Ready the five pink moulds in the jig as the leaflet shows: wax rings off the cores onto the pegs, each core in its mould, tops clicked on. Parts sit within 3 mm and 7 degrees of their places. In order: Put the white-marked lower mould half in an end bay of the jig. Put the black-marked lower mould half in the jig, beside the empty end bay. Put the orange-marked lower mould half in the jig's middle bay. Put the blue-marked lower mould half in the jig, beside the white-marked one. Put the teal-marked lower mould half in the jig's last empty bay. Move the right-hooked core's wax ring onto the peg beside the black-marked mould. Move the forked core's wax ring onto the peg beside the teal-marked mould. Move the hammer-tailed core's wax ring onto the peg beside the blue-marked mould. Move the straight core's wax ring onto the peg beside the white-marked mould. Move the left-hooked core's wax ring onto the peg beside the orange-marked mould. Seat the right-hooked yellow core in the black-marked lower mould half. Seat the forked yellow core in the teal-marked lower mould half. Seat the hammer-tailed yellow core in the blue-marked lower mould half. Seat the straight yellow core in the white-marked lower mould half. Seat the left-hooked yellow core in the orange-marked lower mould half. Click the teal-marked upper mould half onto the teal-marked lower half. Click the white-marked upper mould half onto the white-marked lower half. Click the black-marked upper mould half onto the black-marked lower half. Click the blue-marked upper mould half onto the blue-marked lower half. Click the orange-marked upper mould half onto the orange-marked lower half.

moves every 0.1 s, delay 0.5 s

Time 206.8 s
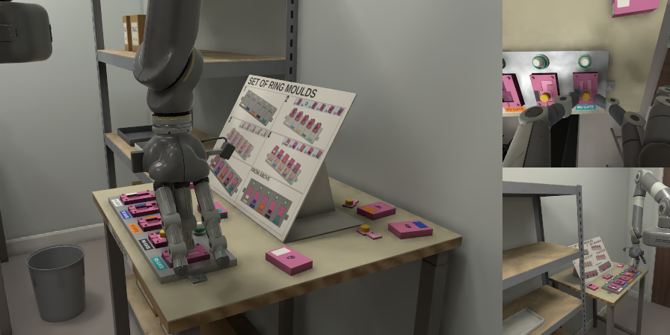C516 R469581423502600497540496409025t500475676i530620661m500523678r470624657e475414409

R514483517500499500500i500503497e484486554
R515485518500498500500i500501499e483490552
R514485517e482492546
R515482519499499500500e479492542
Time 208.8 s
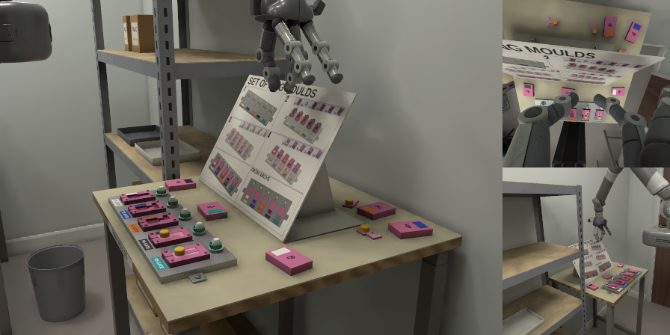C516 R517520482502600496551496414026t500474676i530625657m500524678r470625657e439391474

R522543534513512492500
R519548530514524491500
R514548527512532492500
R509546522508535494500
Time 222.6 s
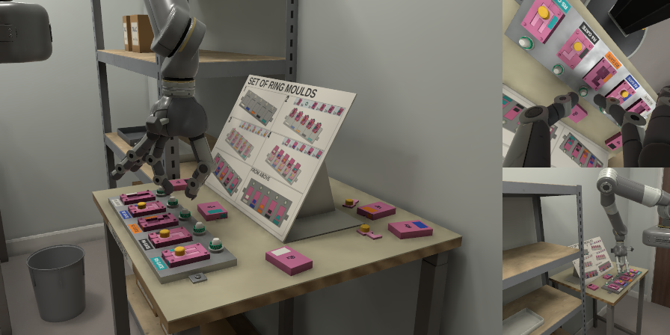C516 R470572459496600501404496526026t500474676i530625657m500524678r470625657e435430509

R556500470500467499500
R559502476500464499500
R560505485500461499500
R560506495500459499500
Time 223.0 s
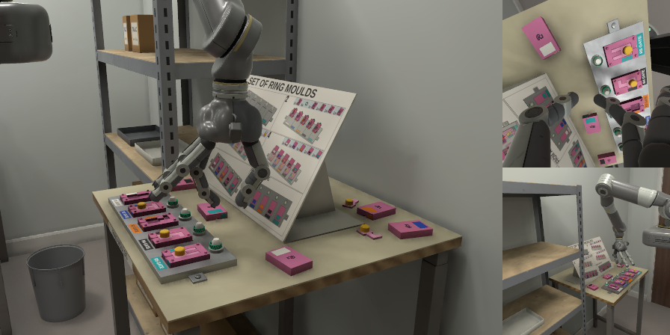C516 R493572443496600500402496479026t500474676i530625657m500524678r470625657e456433496

R557508505501457499500
R555509513501457499500
R552509521501457499500e514521484
R547509530502458499500e512521486
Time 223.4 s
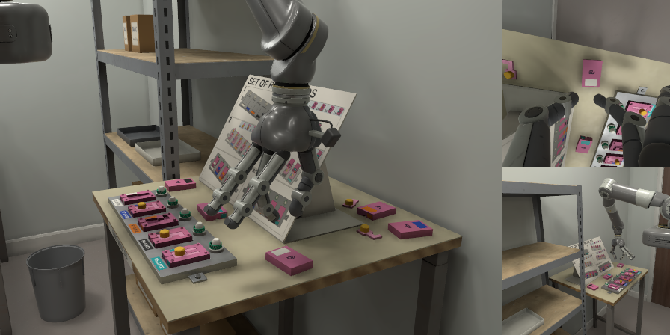C516 R519572430497600498428496431026t500474676i530625657m500524678r470625657e471437481

R538507539502459499500e508519492
R528503548502461499500
R514499557502466498500
R503494562502471498500
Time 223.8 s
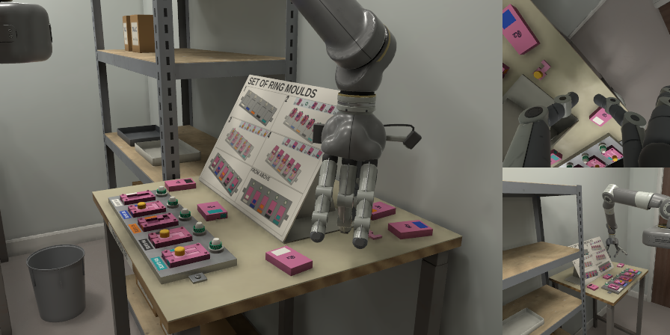C516 R545576432498600497486497401026t500474676i530625657m500524678r470625657e480446471

R493492563501477498500
R487493560500482498500
R483498553499485498500
R482504546498488499500
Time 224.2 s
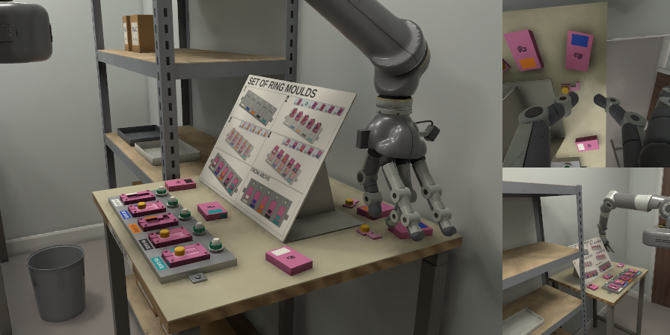C516 R560578450499600499547499412026t500474676i530625657m500524678r470625657e481452470

R486510534499492500500
R491515519499496500500
R496514508500498500500
R498510502
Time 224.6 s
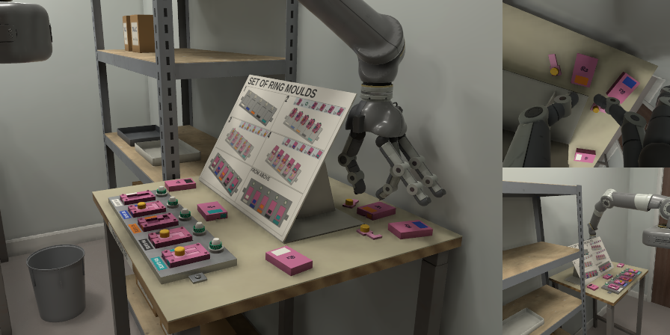C516 R557576477502600500574498433026t500474676i530625657m500524678r470625657e474448481

R500505499
R500502499
hold
hold
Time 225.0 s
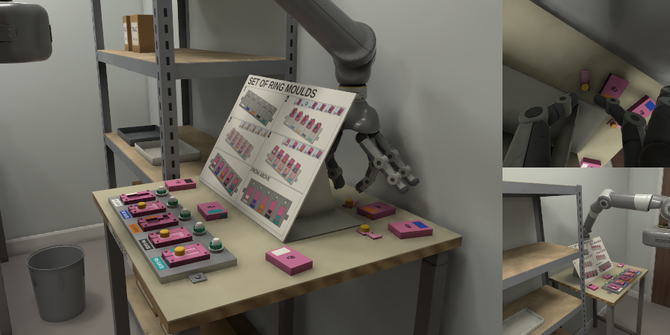C516 R551580490503600497581496441026t500474676i530625657m500524678r470625657e471452487

hold
R503502501
R505505502500499500500
R503509502
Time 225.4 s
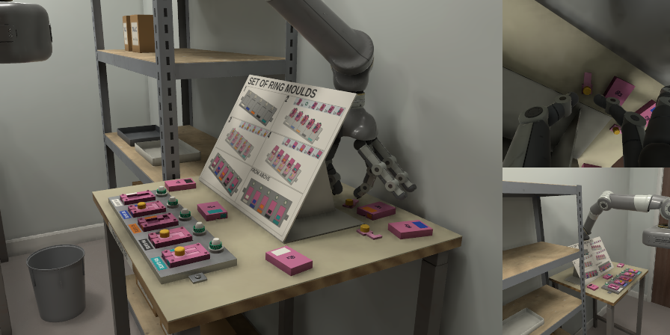C516 R551583490503600498581496442026t500474676i530625657m500524678r470625657e471453486

R501511501
R500509500
R500506499
R500503500
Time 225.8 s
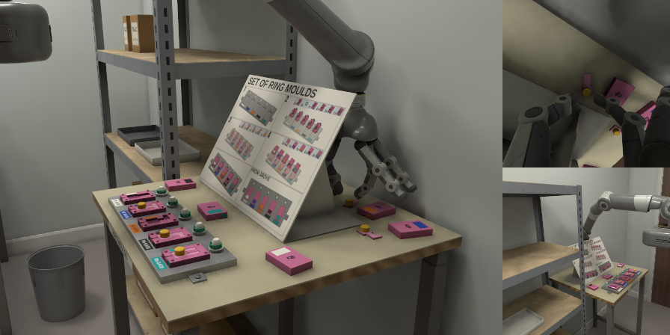C516 R552584490503600498581497442026t500474676i530625657m500524678r470625657e472455486

hold
hold
Rt500505500m500496500
Rt500506500m500495500
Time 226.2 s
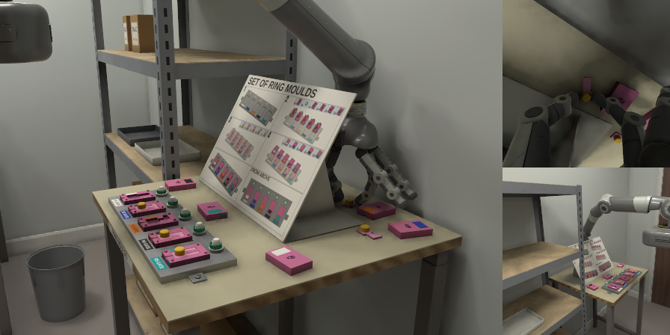C516 R553588490503600498582497442026t500474676i530625657m500524678r470625657e473458485

Rt500506500m500495500
Rt500506500m500495500
Rt500502500m500498500
Rt500504498i500499501m500495498r500499501
Rt500506497i500496503m500491496r500496504
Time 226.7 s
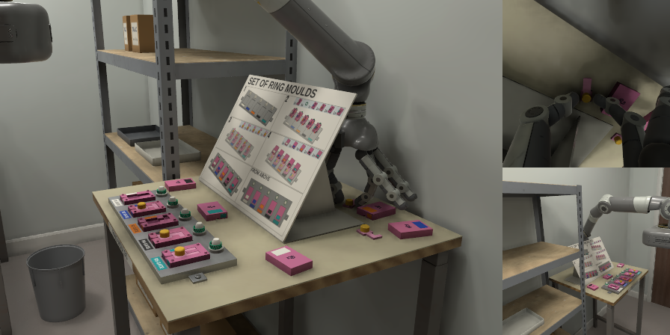C516 R552588490503600498582497442021t500477676i530625657m500521678r470625657e473458485

Rt500508497i500491507m500488496r500491507
R501498500i500492506m500489496r500491507
R501491498i500492506r500492506
R502483495500501500500i500492506r500492506
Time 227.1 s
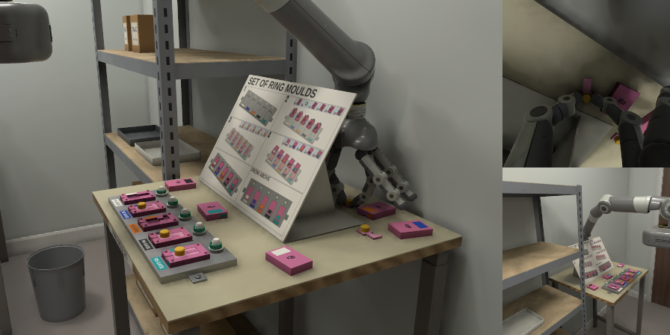C516 R552588490503600498582496442014t500481676i530624657m500518678r470625657e473458485

R506479484501502500500i500492505r500492505e501485496
R512480472501503500500i500492505r500492505
R515485460501503499500i500492505r500492505
R516490452502503499500i500492505r500492505
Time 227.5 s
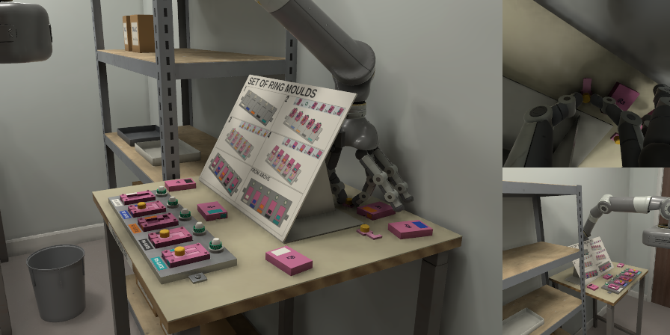C516 R553586490503600498582497442012t500482676i530615664m500517678r470615665e473457485

R514492447502503499500i500492504r500493504
R509495444501503498500
R500494446500503496500
R490492449500504495500i500496501r500498501
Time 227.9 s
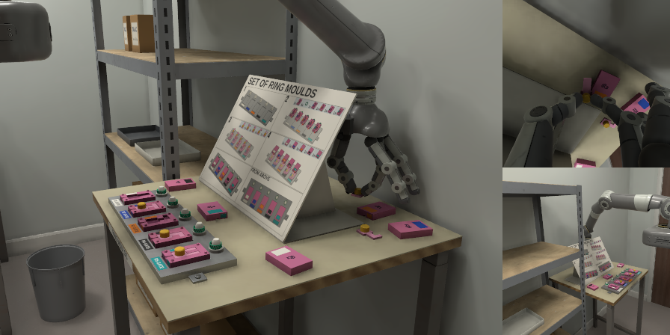C516 R557578478504600499579496439012t500482676i530605671m500517678r470605671e475450481

R477487451500505493500
R465484453500506492500
R455482462500507493500e487449477
R450483472500507494500e484450472
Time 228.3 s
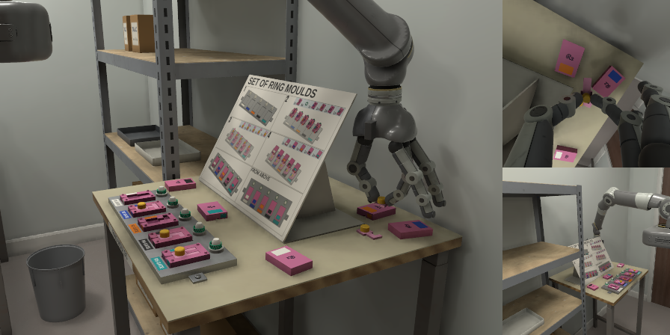C516 R561575454507600501576495435012t500482676i530597675m500517678r470599675e480444468

R454487485500506496500e486459470
R461491494501505497500e488469471
R466494498501504498500e490475467
R467495500501504499500
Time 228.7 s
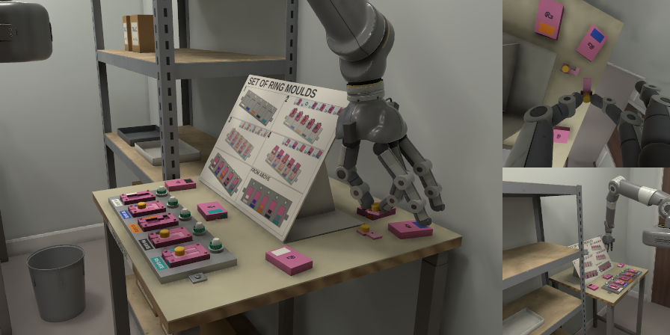C516 R547568434519598500569487429012t500482676i530594676m500517678r470598675e477423458

R470496503501503500500
R472498507501502500500e494491458
R474499510501502500500e494494465
R475498510501502500500e495495477
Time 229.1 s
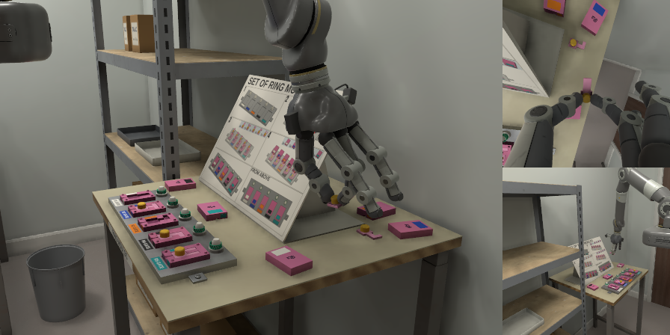C516 R529564430525597499562483423012t500482676i530594676m500517678r470598675e471407442

R467499514502502501500e495495485
R456500525502503502500e496497488
R448503533502503503500e499500495
R447505536502502505500e503503506
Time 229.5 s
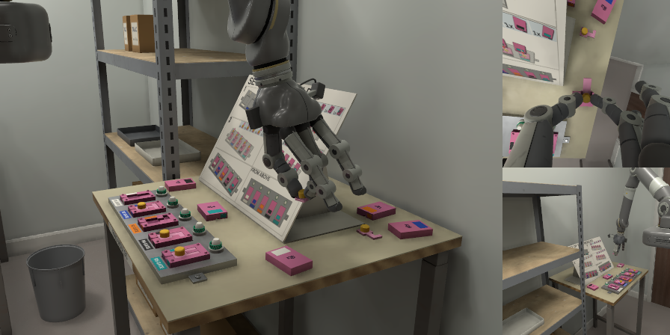C516 R516562433527596499559483421012t500482676i530594676m500517678r470598675e468402422

R449507537502502506500e506505514
R450508537502503507500e508507522
R449508538501503508500e509509528
R450508538500502508500e509510533
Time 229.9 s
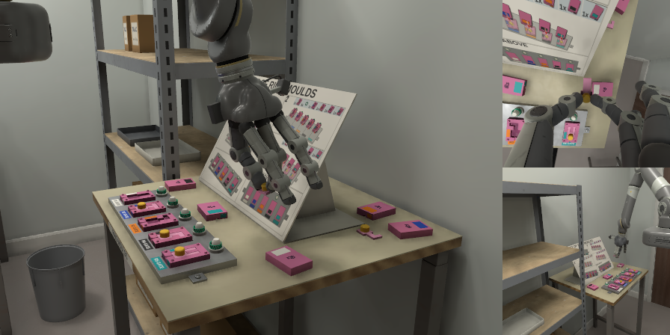C516 R498562443524597500556486418012t500482676i530594676m500517678r470598675e467401417

R450509538499502508500e508513537
R450509538498503507500e507515541
R449509538498503506500e505517545
R450509539498502504500e503518547
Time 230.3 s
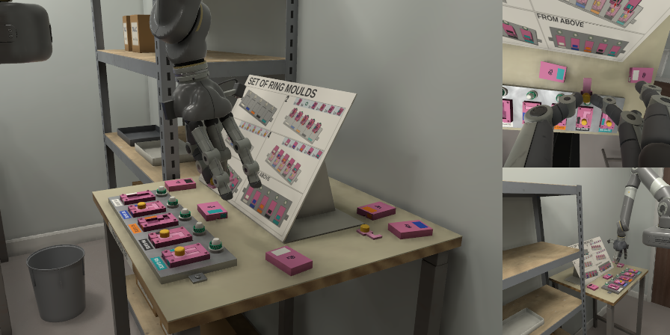C516 R475565460515599502553493415012t500482676i530594676m500517678r470598675e470404426

R453511536498502503500
R458513531499502502500
R469515523500502501500
R483517512e506525518
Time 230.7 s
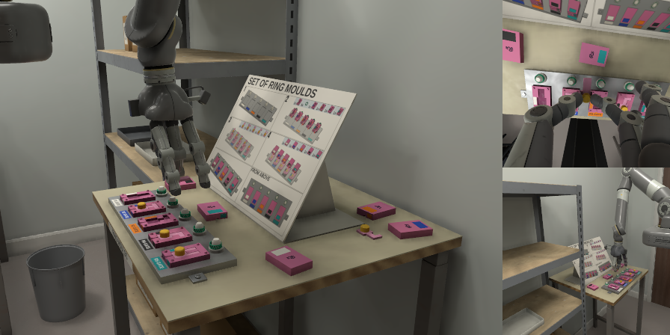C516 R452569477505600499550497413012t500482676i530594676m500517678r470598675e473410445

R494515504
R499510500
R501505500
hold
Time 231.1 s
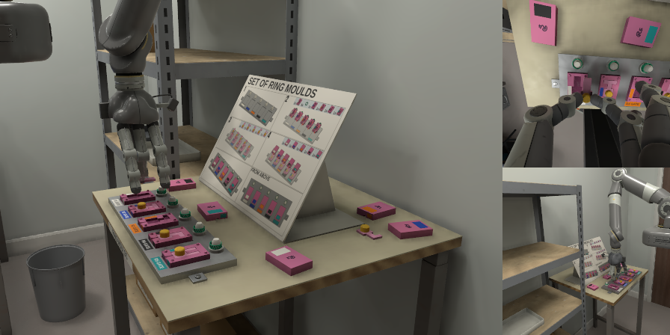C516 R434575491502600496547496412012t500482676i530594676m500517678r470598675e473420465

R500500500
hold
hold
R500504500
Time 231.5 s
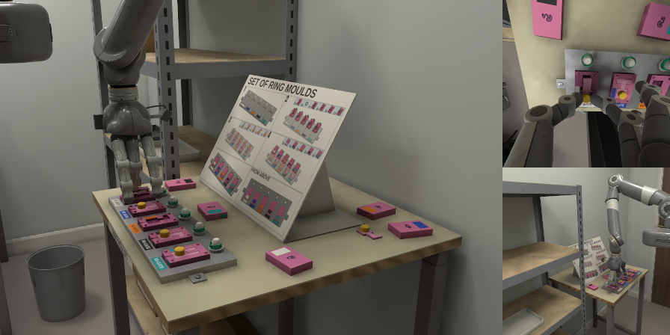C516 R432580492502600497547496412012t500482676i530594676m500517678r470598675e475427467

R500507500500499500500
R500506500
R501503500
hold
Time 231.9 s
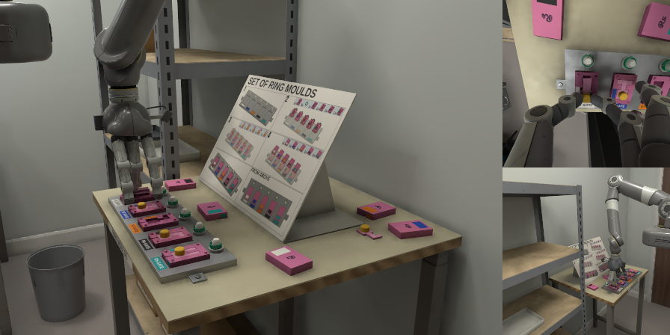C516 R432580492502600497547496412012t500482676i530594676m500517678r470598675e475427467

R501500499
R500500499
R498500499
R498500500
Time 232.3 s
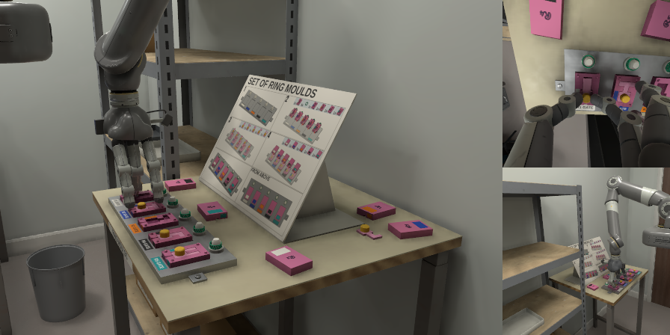C516 R433582492502600497548496412012t500482676i530594676m500517678r470598675e476429467

R499500501
R500500502
R501500502
R501500500
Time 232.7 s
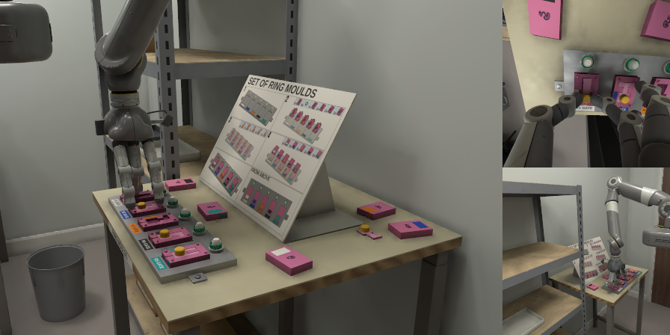C516 R433583492502600497548496412012t500482676i530594676m500517678r470598675e476429467

hold
hold
R500501499
hold
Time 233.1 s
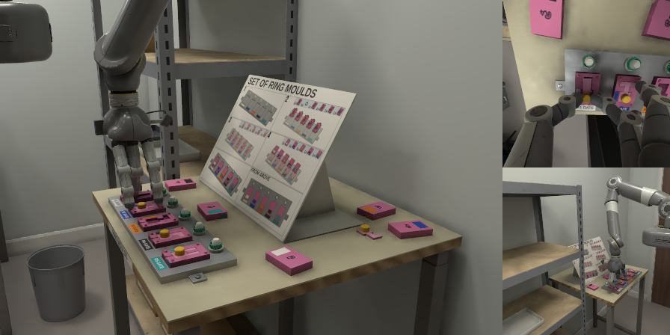C516 R432583493502600497548496412012t500482676i530594676m500517678r470598675e476429468

hold
Rt500503499m500494498
Rt500501500m500499500
Rt500498500m500502500
Rt500497500m500502500
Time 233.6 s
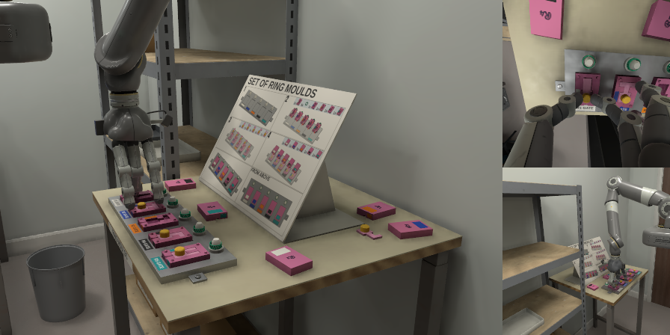C516 R433583492502600497548496412012t500482676i530594676m500517678r470598676e476429467

Rt500495500m500503499
Rt500495500i500502499r500502499
Rt500494501i500504498m500502500r500503498
hold
R500500500i500507497r500506496
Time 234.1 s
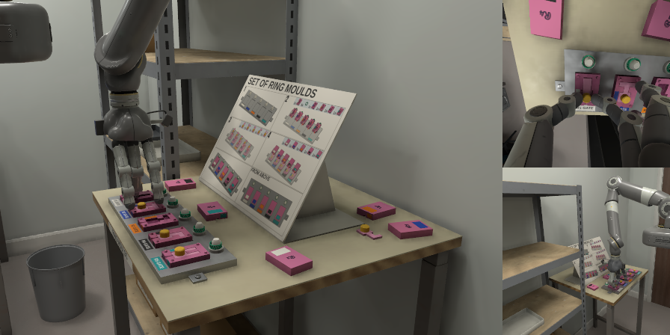C516 R433583492502600497548496412014t500481675i530594676m500519678r470598675e476430467

Rt500499500i500517491r500515491
R500498500i500516491r500518488
R500497500i500515490m500501500r500516489
Ri500512491r500511492
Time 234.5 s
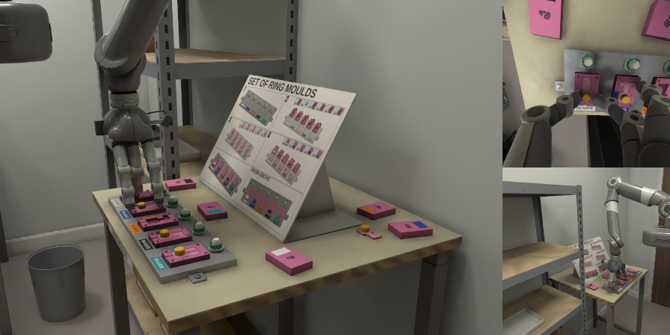C516 R433583492502600497548496412021t500477675i530596675m500522678r470599674e476430468

R500499500i500510492r500507495
Ri500507495r500503497
hold
hold
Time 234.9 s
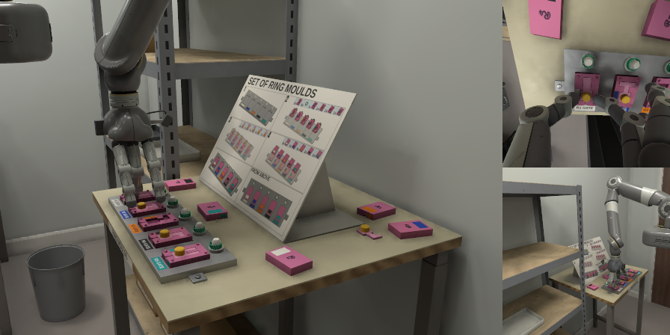C516 R433582492502600497547496412023t500475676i530612667m500522678r470615665e476429467

R501491499t500499500m500501500r500501499
R502482498500501500500e495481491
R509479493500504500500
R519480486500509500500t500499500
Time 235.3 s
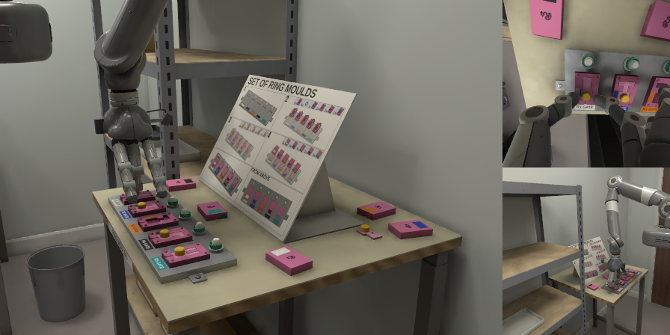C516 R433582492502600497548496412024t500475676i530624657m500523678r470623658e476429467

R533483476500517501500
R543487468500523501500e502476452
R548490463500528501500e501481449
R549492462500531501500e498484453
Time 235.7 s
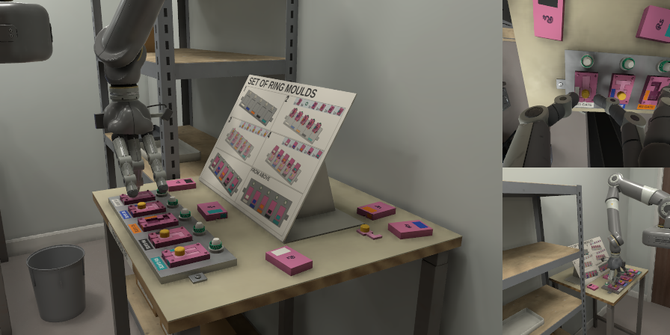C516 R433577492502600497546496411025t500475676i530624657m500523678r470624657e474421463

R550494463500532501500e497487456
R550494463500532501500e497492456
R550495463500531501500e498497455
R551495463500530501500e498501453
